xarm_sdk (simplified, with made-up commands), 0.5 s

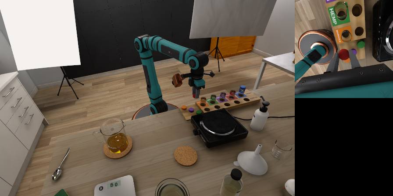R 464 126 1009, 1 0 -100, 100 -6 1, 31. Base. Camera 1166 -327 1603, -79 17 -59, 28 95 -12
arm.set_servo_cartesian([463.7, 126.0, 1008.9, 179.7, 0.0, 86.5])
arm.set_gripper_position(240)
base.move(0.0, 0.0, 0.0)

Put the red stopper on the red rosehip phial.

arm.set_servo_cartesian([479.4, 236.5, 1056.7, 179.8, -0.1, 86.6])
arm.set_gripper_position(10)
base.move(0.0, 0.1, 0.0)
